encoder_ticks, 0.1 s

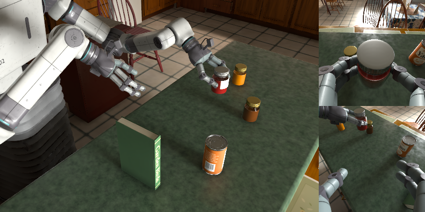R joints 68 34 -49 116 -133 78 -59, 577 -1 238, 64 42 -64, 55 -84 0, 91, tips 0 -55 146, 12 53 147, -12 53 147. L joints 49 25 -31 94 30 -60 103, 804 210 170, 79 -29 -54, -34 -94 0, 50, tips 0 37 145, 12 -29 147, -12 -30 147. Torso joints 224. Camera 913 -660 709, -29 74 -61, 93 36 0
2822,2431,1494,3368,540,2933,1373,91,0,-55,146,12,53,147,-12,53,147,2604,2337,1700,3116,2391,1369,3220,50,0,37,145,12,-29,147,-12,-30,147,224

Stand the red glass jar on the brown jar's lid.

2821,2431,1494,3369,540,2933,1373,92,0,-55,146,12,53,147,-12,53,147,2683,2296,1695,2977,2395,1403,3191,35,0,4,134,12,-3,138,-12,-3,138,224
